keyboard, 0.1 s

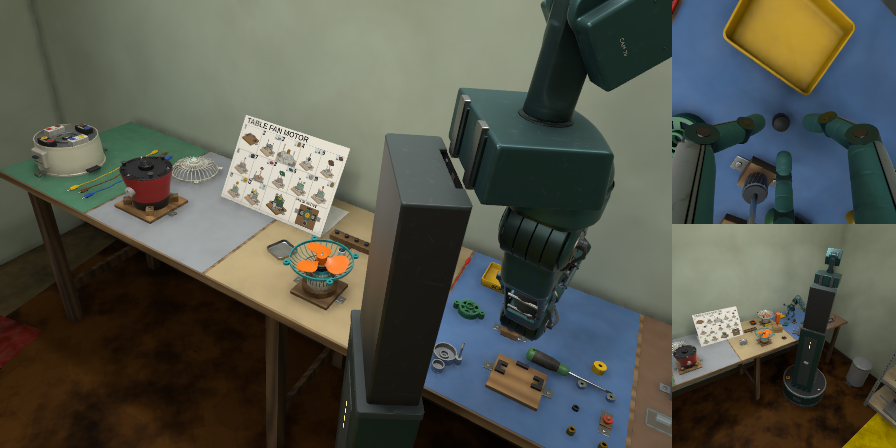R 569 885 1019, 9 98 18, 89 0 -45, 46, tips 0 -31 152, 27 16 153, -27 16 152. Base. Camera 1747, 4 56 83, 100 -7 0

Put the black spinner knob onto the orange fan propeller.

> f2
